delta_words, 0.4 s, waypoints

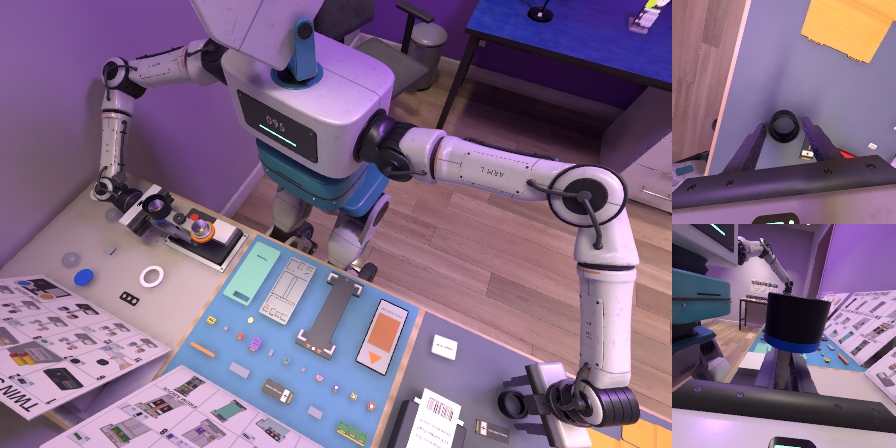R -346 740 389, 89 8 -45, -45 0 -89, 20. L 399 797 14, 0 100 0, 6 0 -100, 68. Base. Camera 826, 1 87 49, 100 -2 0

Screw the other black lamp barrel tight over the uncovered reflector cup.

R down 6 tipaway 1 close 5 L down 1 near 1 tipaway 0 close 24 B500500500
